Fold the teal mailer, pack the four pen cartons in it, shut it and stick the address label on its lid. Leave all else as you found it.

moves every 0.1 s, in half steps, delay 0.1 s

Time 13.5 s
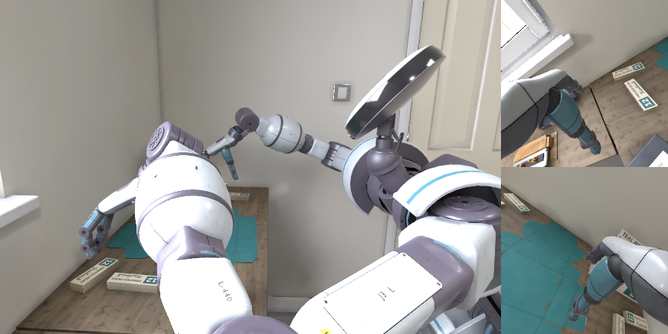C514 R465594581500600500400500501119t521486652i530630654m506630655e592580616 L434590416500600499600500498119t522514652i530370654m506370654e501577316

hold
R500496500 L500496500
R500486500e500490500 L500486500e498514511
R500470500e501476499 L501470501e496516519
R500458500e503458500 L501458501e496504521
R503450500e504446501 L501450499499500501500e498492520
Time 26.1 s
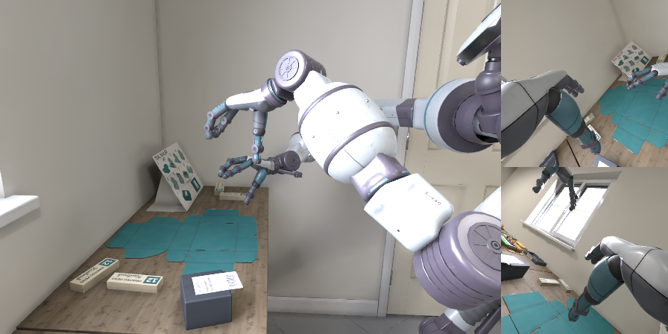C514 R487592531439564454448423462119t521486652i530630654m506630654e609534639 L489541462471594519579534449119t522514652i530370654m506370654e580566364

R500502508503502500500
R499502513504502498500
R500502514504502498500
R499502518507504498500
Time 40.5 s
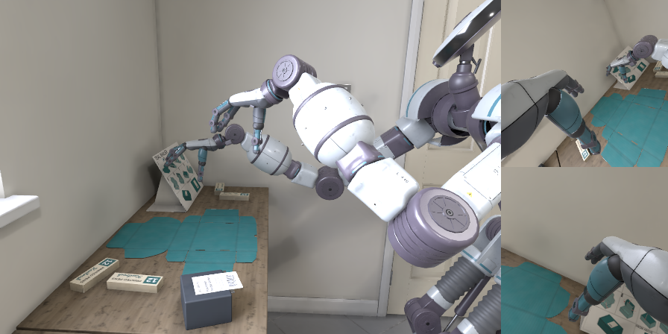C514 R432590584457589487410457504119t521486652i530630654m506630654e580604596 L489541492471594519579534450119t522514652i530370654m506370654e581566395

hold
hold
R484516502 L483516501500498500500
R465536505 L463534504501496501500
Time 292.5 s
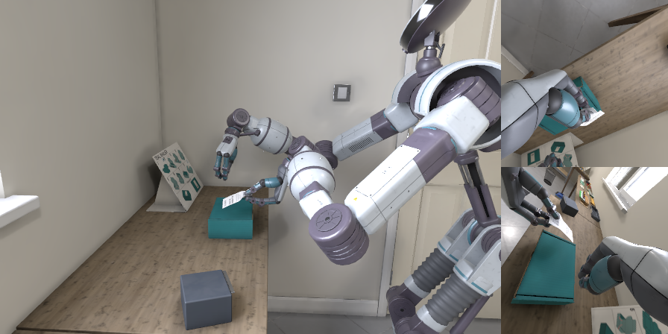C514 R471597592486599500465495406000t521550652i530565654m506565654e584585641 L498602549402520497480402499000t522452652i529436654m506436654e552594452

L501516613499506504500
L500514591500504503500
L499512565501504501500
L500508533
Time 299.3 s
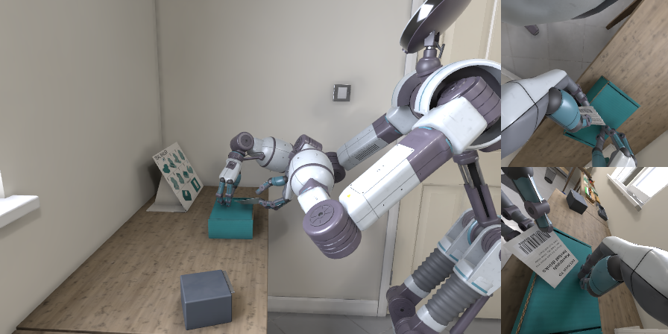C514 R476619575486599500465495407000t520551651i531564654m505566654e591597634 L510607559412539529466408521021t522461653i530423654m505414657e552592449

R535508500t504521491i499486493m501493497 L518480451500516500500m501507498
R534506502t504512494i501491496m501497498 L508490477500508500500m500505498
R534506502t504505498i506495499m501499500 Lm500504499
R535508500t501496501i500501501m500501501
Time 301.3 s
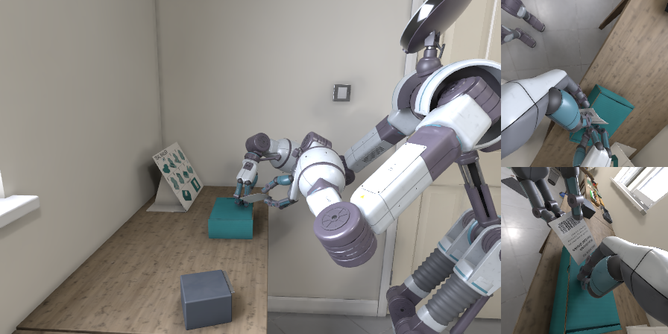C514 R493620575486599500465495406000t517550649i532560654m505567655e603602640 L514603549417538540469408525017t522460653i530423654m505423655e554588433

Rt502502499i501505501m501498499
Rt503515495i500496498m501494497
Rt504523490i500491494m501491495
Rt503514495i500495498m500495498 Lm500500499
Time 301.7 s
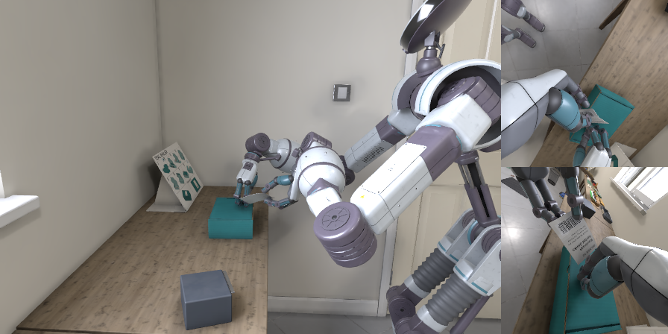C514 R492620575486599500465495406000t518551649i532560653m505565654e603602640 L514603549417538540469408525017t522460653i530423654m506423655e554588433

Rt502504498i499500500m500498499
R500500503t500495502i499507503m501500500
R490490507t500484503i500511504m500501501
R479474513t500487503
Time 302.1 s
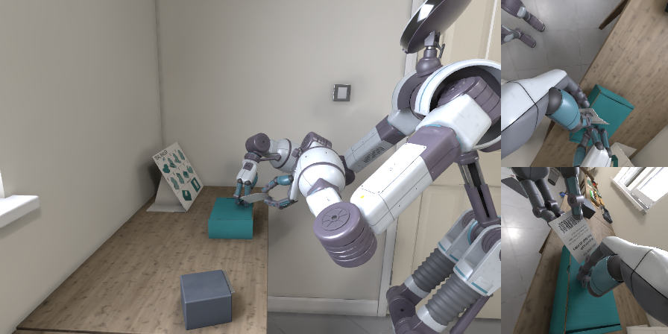C514 R493620575486599500465495406000t518555648i533560653m505565654e603602640 L514603549417538540469408525016t522460653i530423654m506424654e554588433

R465460517m500500501
R455454515t500494501i499500500 L499502501
R448454511t501497501 L493502510504494498500
R442456509i498498500 L484502517511486497500
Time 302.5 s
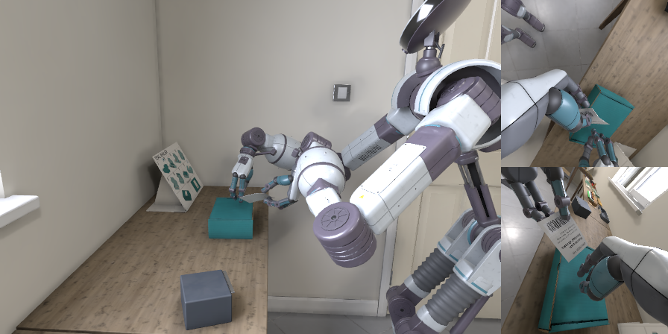C514 R486613578486599500465495406005t518542651i533569656m505565655e597598640 L514603549417538540469408525016t522460653i530423654m506424654e554588433

R441466502t502499500i498495498m500498499 L475500526515480495500
R439476492t503514496i498486494m501494497 L473502529517478494500
R447490480t504527490i497479489m501490494 L471500531520478494500
R455498477t505530488i498480490m501490494 L473502529520478494500
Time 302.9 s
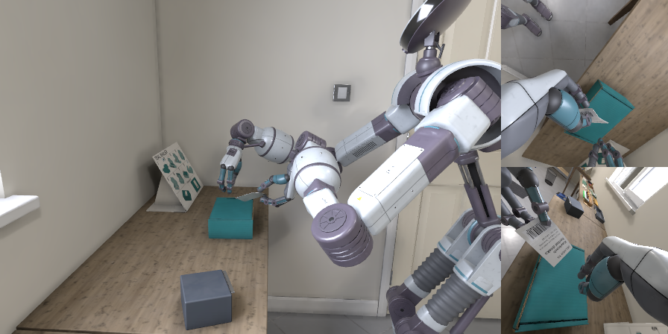C514 R475606578487599500465495406000t520542651i531562654m506563654e586591636 L510603553413538533464407512016t522460653i530423654m506424654e554591439

R475504482501498501500t504521492i499486493m500494497 L473500529518478495500
Rt503513495i500490495m500497499 L473500532518478495500m499501500
Rt503506497i504494497m500499500 L471502531518478495500m499501501
Rt503500500i505499500m500502501 L474504530518480495500
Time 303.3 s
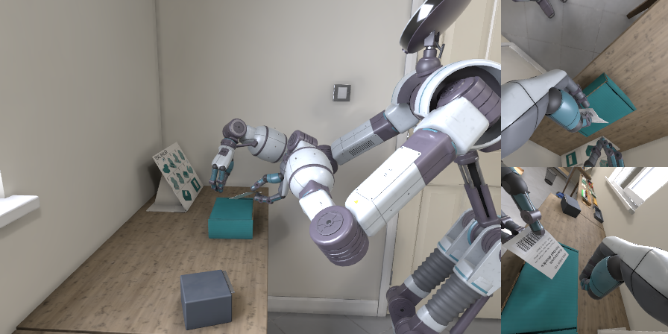C514 R468606575486599500466496406000t518549649i528560653m506559652e581589632 L503603560410537523460409492016t522460653i530423654m506424654e554596449

Rt501492502i501504502m500504502 L474506528517480497500
Rt500490502i500506502m500504502 L474508525515480495500
Rt500492502 L475510526515480495500m501500500
Rt501507498i500495498m500498499 L475508526517480497500
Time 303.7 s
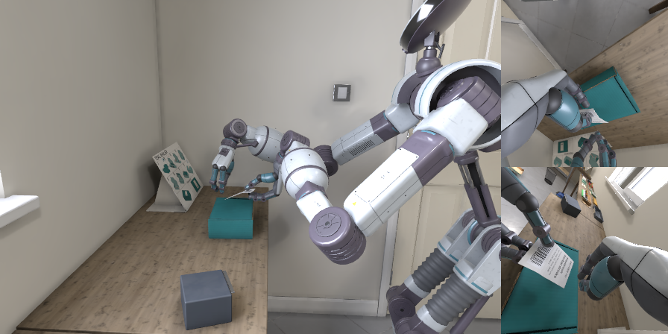C514 R469606575486599500466495406000t520543650i531563654m506562653e581589632 L498605564409538515459412478016t522460653i530423654m505424655e555598454

Rt503523492i499484493m501493496 L475510526517482497500m501499499
Rt504531488i498479490m501490495 L475510526515482495500
Rt503522491i497485492m501493496 L477510525515482495500e514518535
Rt503513495i498491495m500497498 L479510522514484497500
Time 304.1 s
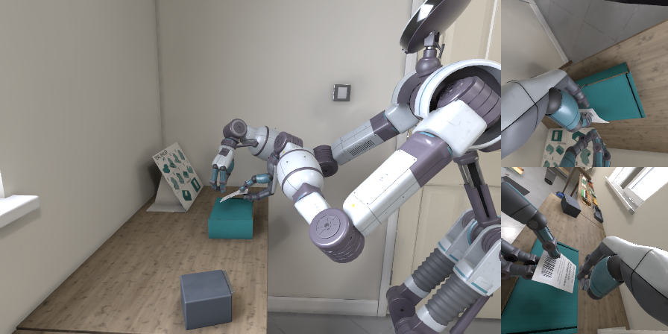C514 R469606575486599500466495406000t519550648i530560652m506559652e581589632 L492607570409540506461417460016t522460653i530423654m506424654e557602463

Rt503505498i503494498m500499500 L488506513510490498500
Rt502498500i503498500m499502501 L495502506503496500500
Rt500491502i500504502m499504502 L500500500
Rt500489503i500506502m499504502
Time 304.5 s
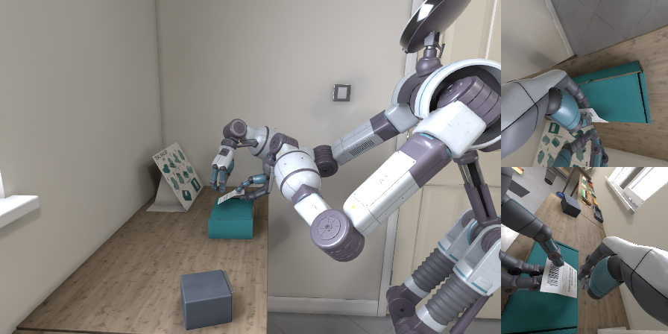C514 R469606575486599500466495406000t520550648i532560653m506560652e581589632 L490608572409541502462420454017t522460653i530423654m506423654e558603465

Ri500505502 Lm499500500
Rt501506499i499495498m501498499
Rt503523492i498484493m501493496
Rt505531487i498479489m501490494
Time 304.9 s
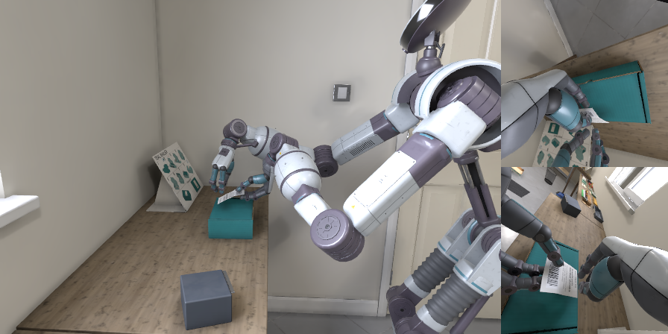C514 R469606575486599500466495406000t520544650i531562654m505562654e581589632 L490608572409541502462420454017t522460653i530423654m505423654e558603465

Rt504522491i499485492m501493496 L500498500
Rt503513495i500490495m501497499 Lm500500501
Rt504505498i505494498m501500500
Rt503498500i505499500m500502501
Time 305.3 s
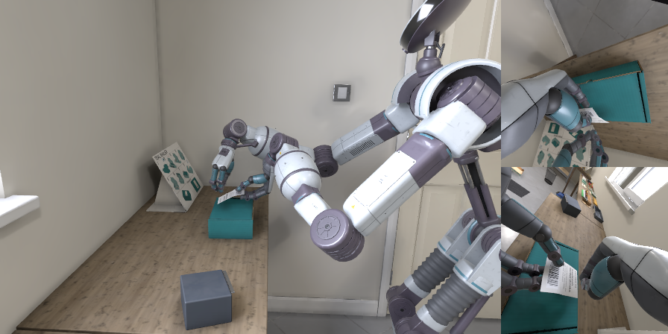C514 R469606575486599500466495406000t518550648i526561653m506559652e581589632 L490608572409541502462420454017t522460653i530423654m505423654e558603465

Rt500491502i500504502m499504502 Lm501501500
Rt500489503i500506502m499504502
hold
Rt501504499i499496498m500499499
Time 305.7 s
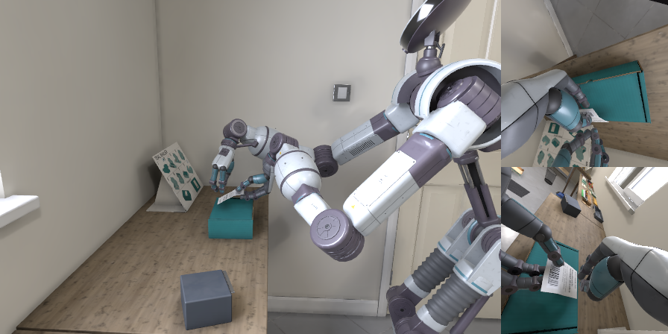C514 R469606575486599500466495406000t520543650i531563654m505563654e581589632 L490608572409541502462420454016t522460653i530423654m506424655e558603465

Rt503521494i498486494m501493497
Rt504532488i498478490m501490495 Lm500500499
Rt503525490i499484492
Rt503515494i500488494m501497498
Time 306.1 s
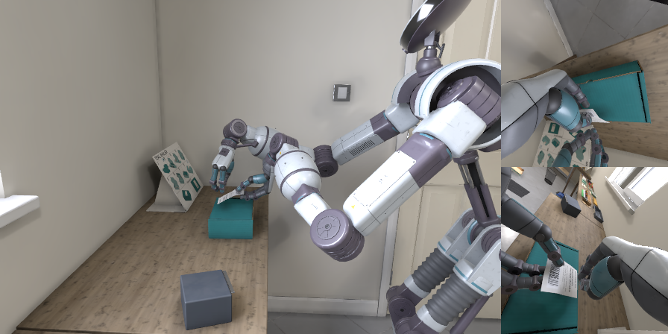C514 R469606575486599500466495406000t520549649i530560653m506559652e581589632 L490608572409541502462420454016t522460653i530423654m506424655e558603465

Rt503507497i505492497m501500500 Lm500499500
Rt503500499i505497499m500502501
Rt500492501i500503501m499504501 L500504500
Rt499489502i499506502m499504502 L500510500501502499500
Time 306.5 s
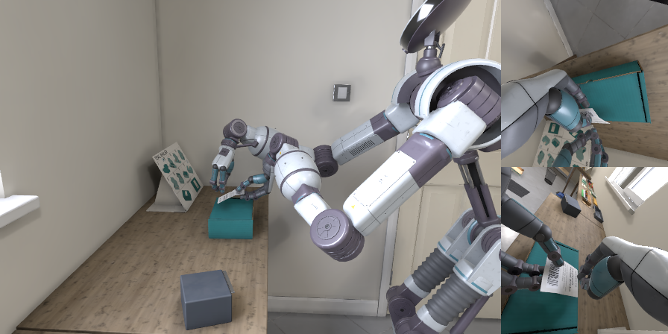C514 R469606575486599500466495406000t521548649i532560653m506560652e581589632 L490608572409541502462420454016t522460653i530423654m506424654e558603465

Ri500505502 L500514497500504497500
Rt501507498i500495498m501498499 L498514496500506497500m499500500
R500508500t504524492i499483493m501492496 L497514497500506497500
R503520500t505531488i498479489m501490494 L499516499500506497500
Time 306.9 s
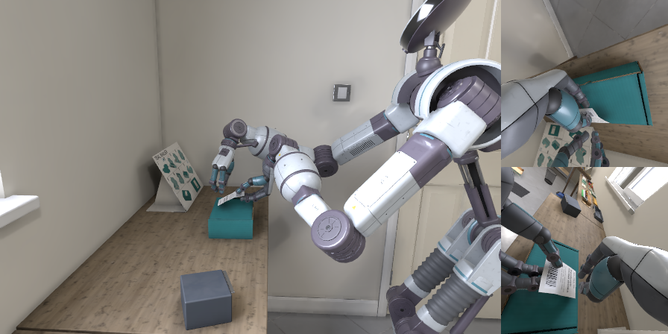C514 R469606575486599500466495406002t520541650i531564654m505563654e581589632 L490610572410542505460420455017t522460653i530423654m506423654e559603464

R503530500t504523491i498485492 L499512499
R504532501t503514494i498489495m501497498 L500506500500502497500
R501530501500502500500t504507497i504492497m500499500
R504532501t503500500i505497499m500501501 L499500501500500497500
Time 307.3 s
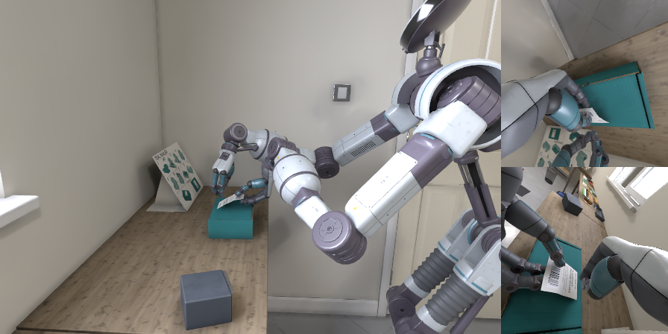C514 R469611575486599500466495406000t518551648i526561653m506559652e583591632 L490612572410544507458421456017t522460653i530423654m505423654e559603462

R503528500t500493502i499503501m499503502 L499500499498500496500m501500501
R503522500t500488503i499507502m500505502 L499500499
R500516500t500489503 L500500500501500496500
R500516500t501499501i500499500m500501500 L499500501501500496500m500501500
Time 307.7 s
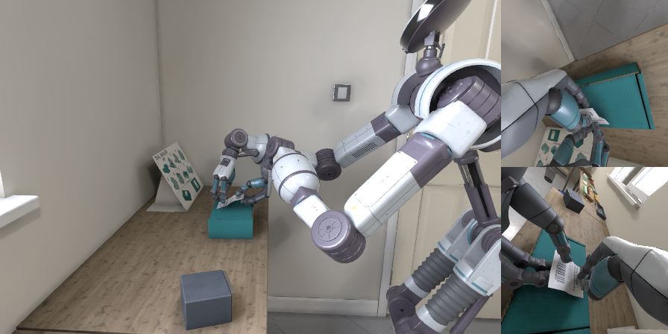C514 R470617575486599500465495406000t520543650i531564654m505563654e585593632 L489612572411546507456422456017t522460653i530423654m506423655e559603463

R499516499t502517495i499488495m501494497
R500516500t504531488i498479490m501490494 L497500500500500497500
R500514500t504527489i498482491m501491495
L499500499500500497500
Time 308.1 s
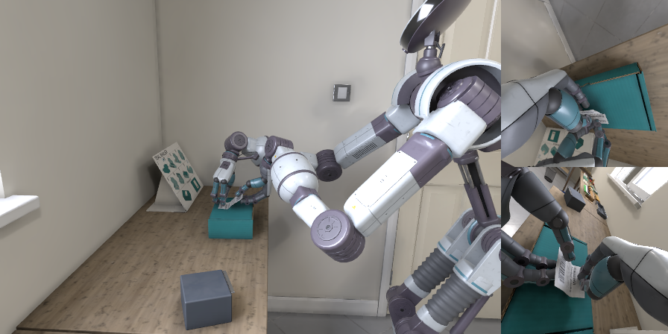C514 R470619575486599500465495406000t520549649i530559652m506559652e586594631 L489612572413548507454423456016t522460653i530423654m506424655e558603464

Ri503483492 L497502500498500496500m500500499
Rt506523491 L497502500500500494500
R499512501
Rt506523491i501482491 L499500499500500497500
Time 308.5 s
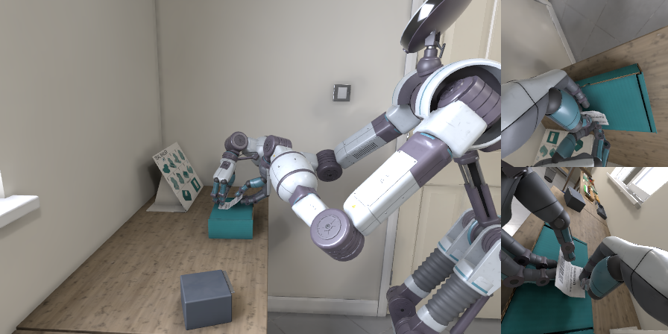C514 R470619575486599500465495406000t519550649i527560652m506559651e586594631 L489613572414550507452424456016t522460653i530423654m506424654e558602464

Rt506520492i501484493m501495498 L497500500500500497500
Rt504513495i501489495m500497499 L497500500500500497500
Rt503506498i500494498m500499500 L497500500500500497500
Rt502499500i501499500m499502501 L497500500500500497500m500501500
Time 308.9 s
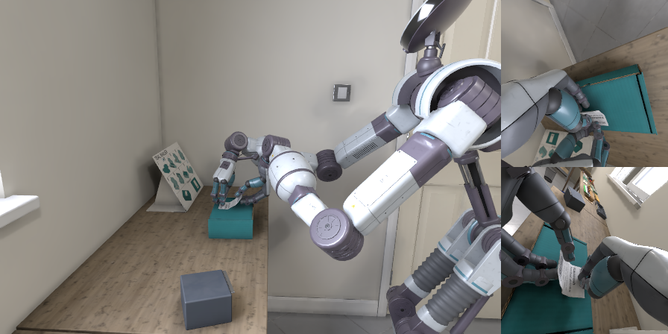C514 R469619575486599500465495406000t519550649i530559653m506559652e585594631 L489613572415552507450425456017t522460653i530423654m506423654e557602465

Rt501492502i501504502m500504502 L497500500500500497500
Rt500491502i501506502m500504502 L497500500498500496500
Rm500503501 L497500500500500494500
Rt501502499i500502500m500499499
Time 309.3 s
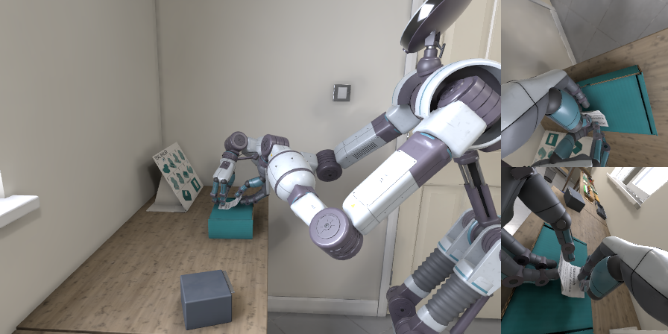C514 R469619575486599500465495406000t519544651i531559653m506563654e585594631 L489613572416554507449426456016t522460653i530423654m506423655e557602465

Rt503516495i499493497m500494497 L497502500500500497500
Rt505528489i499484492m501490495 L497502500500500497500
Rt505527489i499483491m501491495
L497502500500500497500
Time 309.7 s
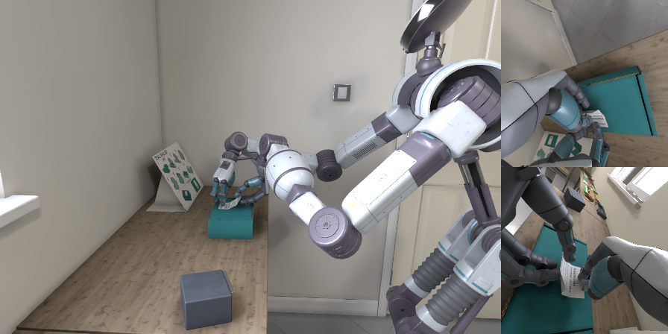C514 R470619575486599500465495406000t519548649i529559652m506559652e585594631 L489613572417556507447427456016t522460653i530423654m506424655e557602466

Rt507525490i503483492 L497502500500500497500
L497502500500500494500
L497502500
Rt507525490i501482491 L497500500500500497500
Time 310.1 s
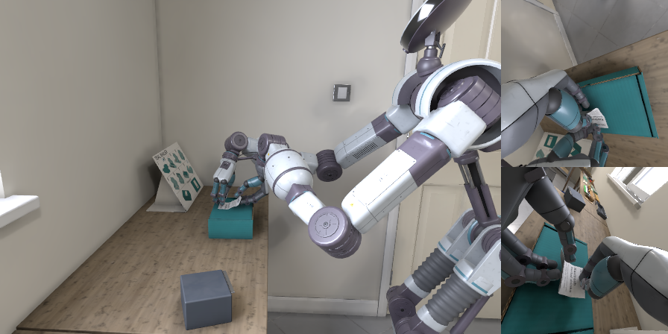C514 R470619575486599500465495406000t518549649i527560653m506559652e586594631 L489613572419558507445429456016t522460653i530423654m506424655e556601466

Rt506523490i502483491m501494497 L497502500500500497500
Rt505517493i501487494m501497498 L497502500500500497500
Rt504510496i501492496m500499499 L497502500500500497500
Rt503503498i502497499m500501500 L497500500500500497500
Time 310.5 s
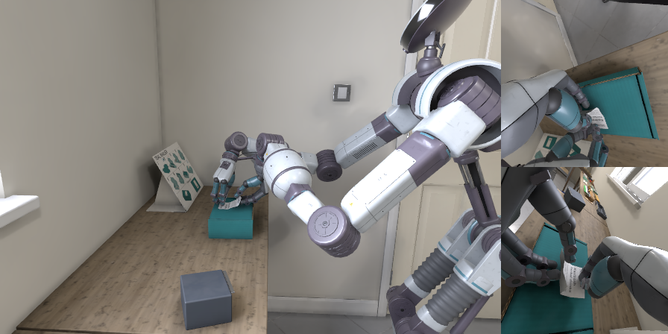C514 R470619575486599500465495406000t519550649i530559653m506560652e586594631 L489613572420560507444430456016t522460653i530423654m506424655e556601467

Rt501496501i500502501m499503501 L497500500500500497500
Rt501490502i500506503m499504502
Rt501492502
Rm500502501
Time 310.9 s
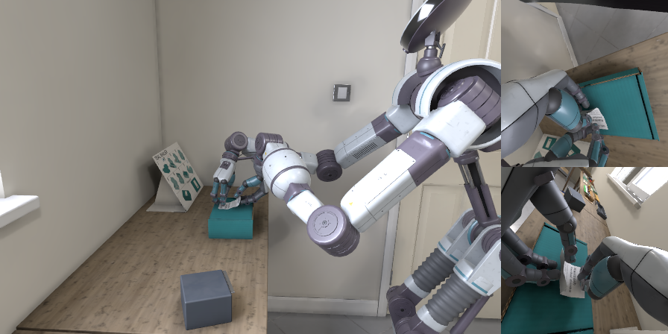C514 R470619575486599500465495406000t519546650i531559653m505562653e586594631 L488613572421561507443431456016t522460653i530423654m506424655e556601467

Rt502509497i500498498m501496498
Rt504523492i499489494m501492496 Lm500499500
Rt505530488i499484491m501489494
Rm501493496 L497502500
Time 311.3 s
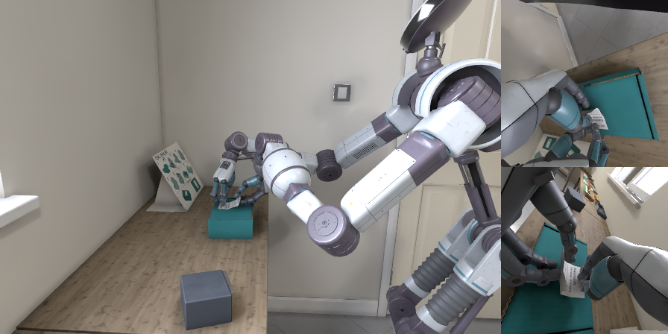C514 R469619575486599500465495406000t520549649i532558652m506559652e585594631 L488613572421561507443431456017t522460653i530423654m506423655e556601467

Rt505524490i498485492
Ri502483492 L497504500m500501500
Ri503483492
Rm501494497
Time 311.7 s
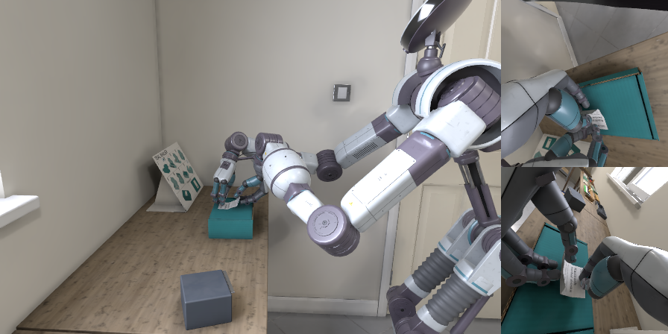C514 R469619575486599500465495406000t518550649i529559652m506559652e585594631 L488613572421561507443431456017t522460653i530423654m506423655e556601467

Rt507524490i500482491
Rt506518493i501487494m500496498 L500500500
Rt505511496i502492496m500498499 L507500501
Rt503503498i501496498m499501500 L517500499
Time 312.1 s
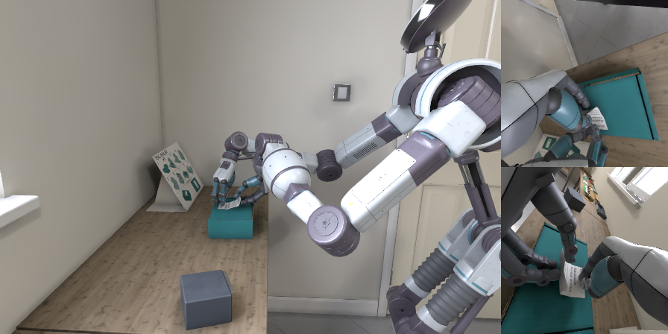C514 R470619575486599500465495406000t518550649i529560653m506560652e586594631 L488613572421561507443431456017t522460653i530423654m506423655e556601467

Rt502496501i500502501m500503502 L525498499
Rt501490502i501506502m499504502 L525498499
Ri501506503 L528496499
L530498498
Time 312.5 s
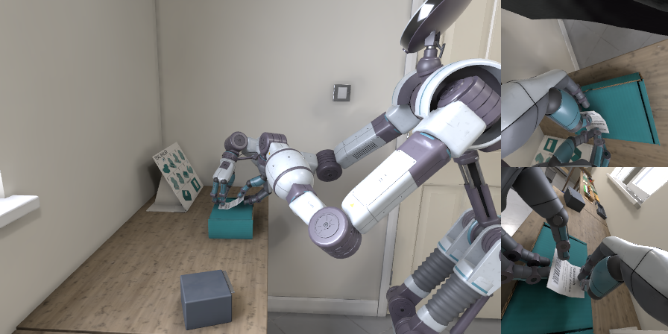C514 R469619575486599500465495406000t519546650i530559653m505562654e585594631 L493613571421561507443431456016t522460653i530423654m506424655e557602466

Rt502509498i500497499m501497498 L535494498e513514498
Rt504523492i499489494m501492496 L537494496
Rt505530488i499484491m501490494 L538494495
L532494495
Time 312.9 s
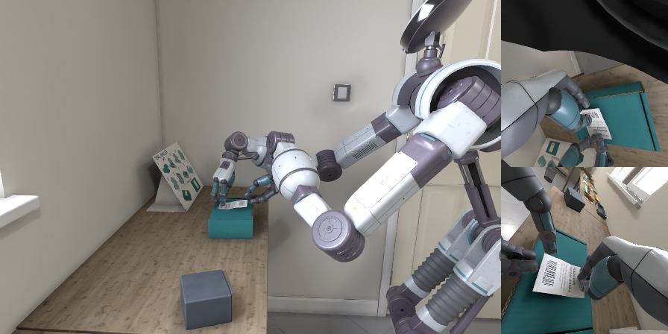C514 R469619575486599500465495406000t520549649i531559652m506559652e585594631 L501612570421561507443431456016t522460653i530423654m506424655e560605465

Rt505524490i499484492m501494497 L521498498
hold
Ri503483492
Rt507524490
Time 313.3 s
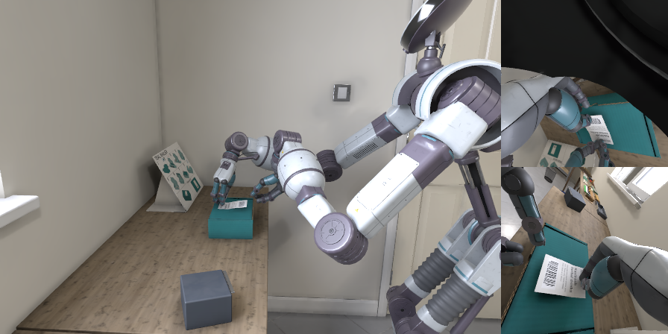C514 R470619575486599500465495406000t518549649i526560652m505559652e586594631 L505611570421561507443431456016t522460653i530423654m506424655e560605464

Rt507525490i502482491
Rt506521491i502485492m501495497 L501498490500502500500
Rt505514494i502489495m501498498 L506494470500508500500
R507512501t504507497i502494498m501500500 L510490449500516503500
